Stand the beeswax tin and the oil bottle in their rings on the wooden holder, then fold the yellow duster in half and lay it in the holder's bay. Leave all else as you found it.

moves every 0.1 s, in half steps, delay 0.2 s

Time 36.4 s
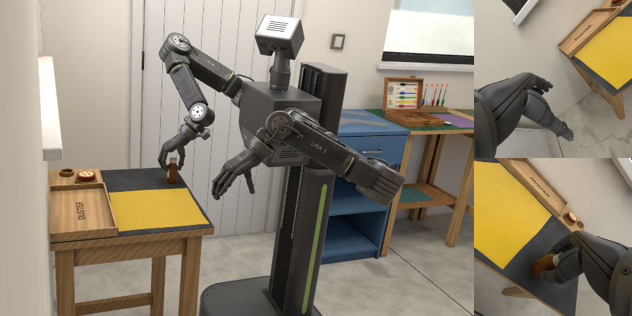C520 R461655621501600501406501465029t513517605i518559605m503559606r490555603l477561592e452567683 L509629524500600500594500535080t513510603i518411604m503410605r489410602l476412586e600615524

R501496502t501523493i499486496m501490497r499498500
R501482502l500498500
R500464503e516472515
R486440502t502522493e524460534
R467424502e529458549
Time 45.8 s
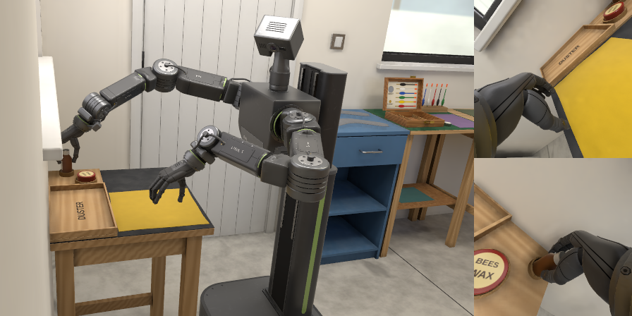C520 R375653615500600500406500465031t513517605i518561605m503561606r489554603l477556592e444590681 L465648548490599496594511533055t513495605i518428606m503426605r490427602l477425591e551609510

Ri500502500 Lt500496500i500503500m500502500r500503500
Lt501482496i500511498m500508499
R501494502t500498500i500502500m500503500r500504500l500504499 Lt500500499i500501500m500501500r500501500
R501482502t500496500i500504500m500504500r500505500l500505500 Lt500505500m499500500
R501464502l500504500 Lm500498500
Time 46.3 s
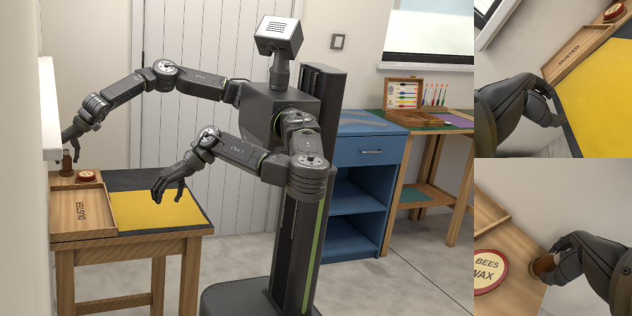C520 R375653615500600500406500465040t513513605i518565605m503565606r489565603l477567592e444590680 L465648548490599496594511533036t513483604i518436605m503433605r490433602l477431591e552609510

R503442503
R510426502
R532422494
R559436486498502501500t500502500i500499500m500499500r501497500l500497500
R588470480498502504500t500509499i499496499m500497499
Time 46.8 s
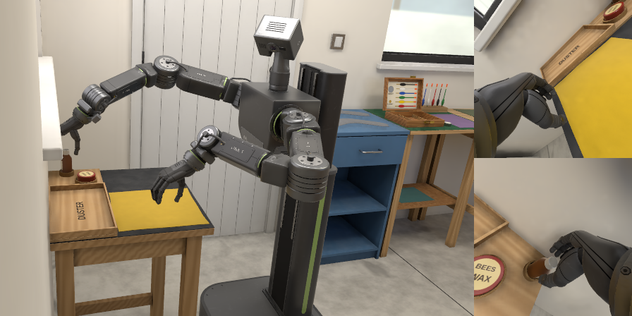C520 R376645615500600500406500465048t513509605i518569605m503569606r489570603l477572592e445586682 L465648548490599496594511533041t513488604i518434606m503433605r490433602l477431591e552609510

R605500475t500503500i500498500m500498500
R617520470498500504500i500499500m500499500e512462505
R619528469498500504500e512466495
R620528468498500504500
R621530469t500499500
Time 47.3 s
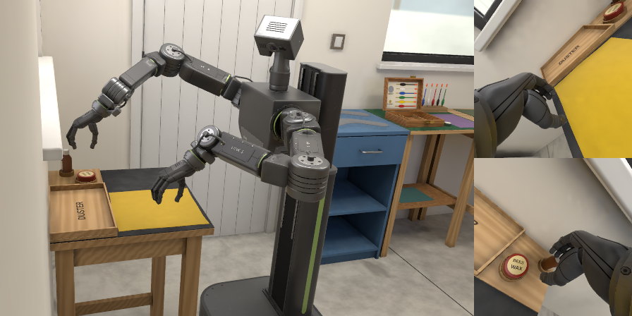C520 R393639610497600499406497466041t513513604i518567605m503567605r490567603l477569592e448576686 L466648548490599496594511533041t513488604i518434606m503433605r490433602l477431591e552609510

R621528469500500503500
R621530469498500504500
R620528468
R619528469498500504500 L501502502
R617530470498502504500 L500514503
